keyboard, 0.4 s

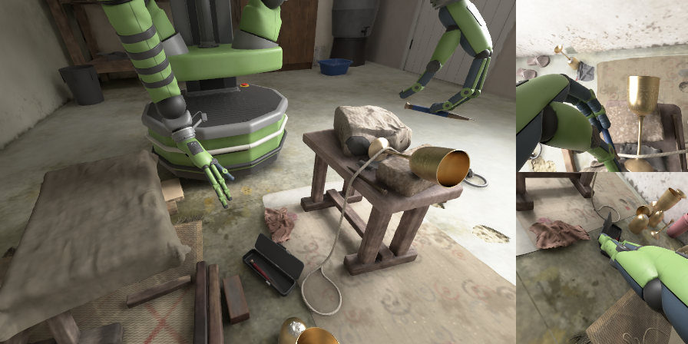R -187 444 601, -10 99 10, 66 14 -74, 31, tips 63 122 85, 27 162 112, 4 174 119. L 313 150 464, -23 96 19, -73 -30 62, 45, tips 15 -11 146, 23 -70 144, 6 -71 144. Camera 584, -2 56 83, 100 4 0

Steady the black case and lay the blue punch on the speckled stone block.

R> x1 L> d23 f36 s3 x1 middle 0 1 -1
